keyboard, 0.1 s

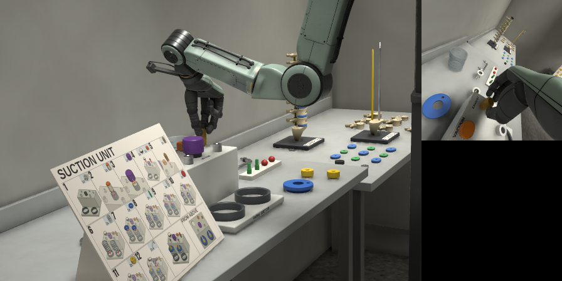R -40 379 1865, -3 100 -1, 55 2 84, 21, tips 12 33 148, 30 76 149, 7 72 148, -13 52 68. Base. Camera 568, -1 22 98, 100 4 0

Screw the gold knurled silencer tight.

> a2 r9 w4 q1 z21 thumb 3 -4 1 index 0 3 1 middle 0 3 1 ring 0 1 1
